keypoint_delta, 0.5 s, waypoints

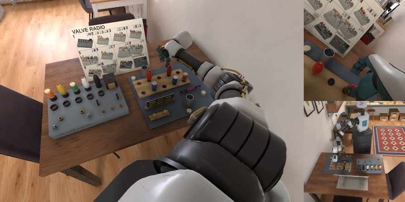R 86 570 694, 0 100 1, -40 0 92, 37, tips 14 21 124, 23 73 125, 6 73 126, -10 40 66, -22 39 60. Base. Head -49 53. Camera 698, 2 81 59, 100 -2 0

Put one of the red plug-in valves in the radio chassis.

R536503512498500504502500496t500500500i500500500m500501500r500500500l501500500 B500500500 E500500
